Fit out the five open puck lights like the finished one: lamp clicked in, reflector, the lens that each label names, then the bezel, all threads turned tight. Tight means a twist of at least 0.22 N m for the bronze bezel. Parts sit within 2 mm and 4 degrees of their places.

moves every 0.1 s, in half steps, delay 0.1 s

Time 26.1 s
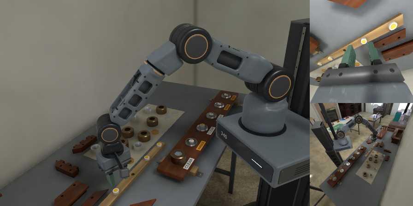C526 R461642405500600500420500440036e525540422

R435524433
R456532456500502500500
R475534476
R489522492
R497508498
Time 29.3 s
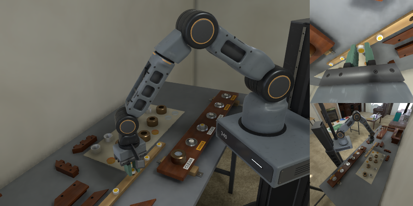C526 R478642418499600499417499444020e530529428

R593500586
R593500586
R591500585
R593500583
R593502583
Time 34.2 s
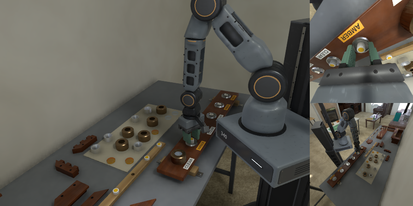C526 R532649468499600500417499444036e546516462

R441472452500490500500
R417484437500486500500
R406492428500484500500
R404498424500482500500
R403502423500482500500
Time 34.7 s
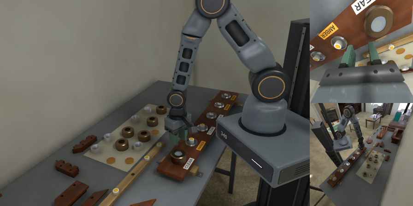C526 R515643455500600500422500437036e545514450

R403502423499482502500
R401502422499482502500
R400502424498482499500
R400502424498482499500
R401502425499482502500
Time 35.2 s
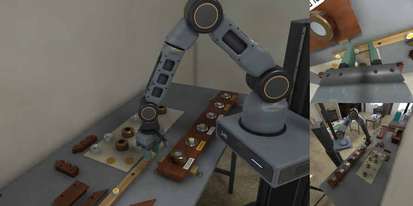C526 R489643434500600500434500425036e535522437

R404504424499482502500
R409510428499484502500
R417520437499486502500
R440528454
R463534472500496500500
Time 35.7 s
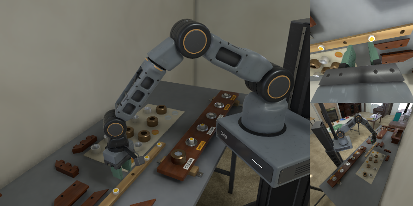C526 R464644414500600500446500416036e525537427

R481528488
hold
R500502500499500502500
hold
hold
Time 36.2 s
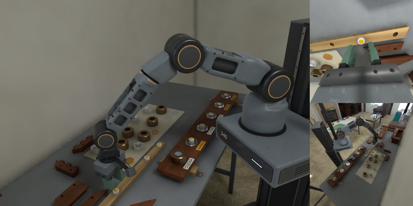C526 R459649410500600500448500415036e522545425

R499516502
R499532502
R500538500
R500534500
R500526500
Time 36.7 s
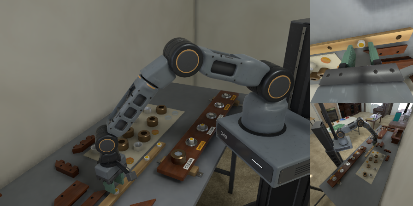C526 R459655411500600499448499415036e520548425

R500518500500500500472
R502510501
R500504500
R500502500
hold
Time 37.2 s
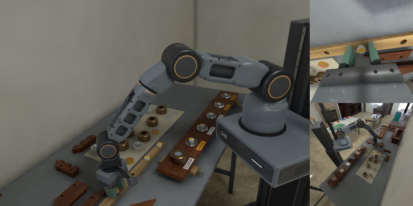C526 R459659411500600500448499415033e519552424

hold
hold
hold
hold
R502472501
R507444508
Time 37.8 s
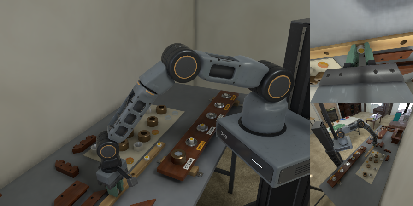C526 R459659411500600500448500415019e519552424

R527428528
R548430552500500500500
R569448575
R583472589
R590490594
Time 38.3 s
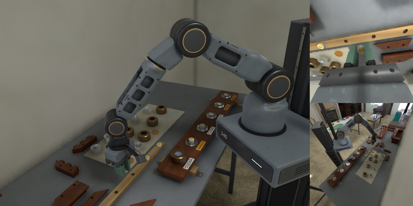C526 R469644421499600499448499415019e527533431

R591498595
R593500596
R593500596
R590500596
R590500596
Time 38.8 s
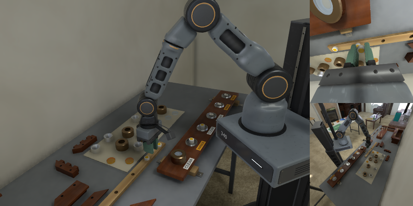C526 R493642447499600499448499415019e537520444

R590500596
R591502595
R591502595
R590500596
R590500596
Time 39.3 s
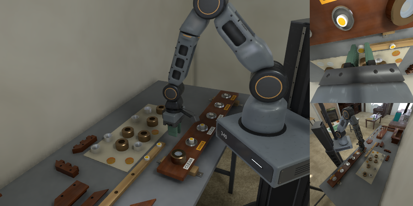C526 R518642472499600499448499415019e548515460

R589502598501498498500
R592502598
R592502598
R592502598
R590502596
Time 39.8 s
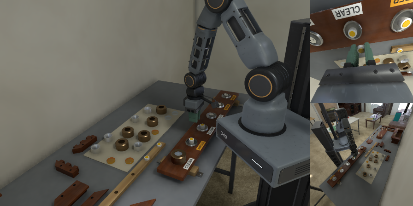C526 R542642498499600499449499414019e561513476

R582502590
R572504580
R555510560
R537514541
R517510521
